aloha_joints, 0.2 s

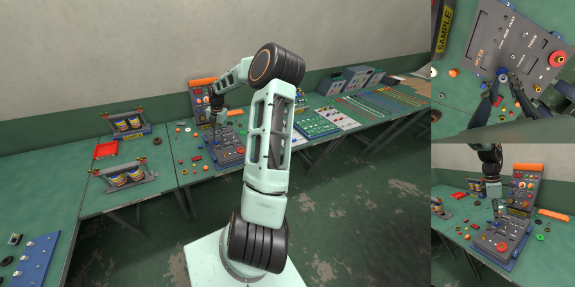R joints 36 43 33 89 -26 56 -125, 561 -129 109, -1 1 -100, -77 -64 0, 23. Torso joints 325. Base. Camera -6 105 682, 64 -26 -72, -37 -93 0
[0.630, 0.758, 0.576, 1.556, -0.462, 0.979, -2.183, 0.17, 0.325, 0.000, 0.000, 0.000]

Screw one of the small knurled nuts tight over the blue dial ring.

[0.626, 0.770, 0.568, 1.564, -0.470, 0.958, -2.177, 0.07, 0.325, 0.000, 0.000, 0.000]
